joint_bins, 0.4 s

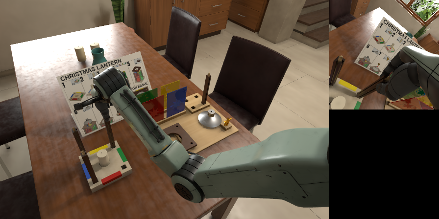R joints -73 28 100 -15 -92 19, 301 602 232, 2 0 -100, 66 75 1, 3, tips 21 40 148, 23 71 150, 8 54 76, -13 52 67. Torso joints 670. Base. Camera -152 191 809, 68 26 -69, 37 -93 1

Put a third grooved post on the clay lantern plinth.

129 129 125 128 130 128 0 128 128 128 128 128 128 128 128 128 128 128 128 128 128 128 128
